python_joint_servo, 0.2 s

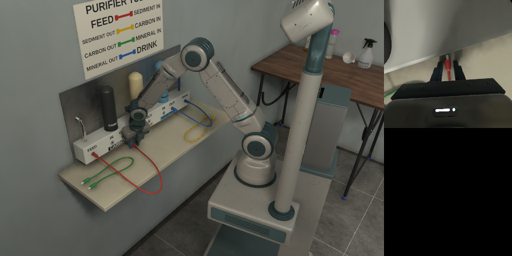R joints -3 35 4 108 -30 24 58, 607 16 15, 28 -14 -95, -45 -89 0, 26. Torso joints 428. Base. Camera -137 1039 928, 34 -76 -55, -91 -42 1
arm.servo_j([-0.046, 0.617, 0.065, 1.894, -0.521, 0.412, 1.019])
arm.gripper.move(0.026)
torso.move(0.428)
base.move(0.000, 0.000, 0.000)

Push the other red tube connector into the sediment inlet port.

arm.servo_j([-0.048, 0.621, 0.062, 1.894, -0.523, 0.408, 1.022])
arm.gripper.move(0.000)
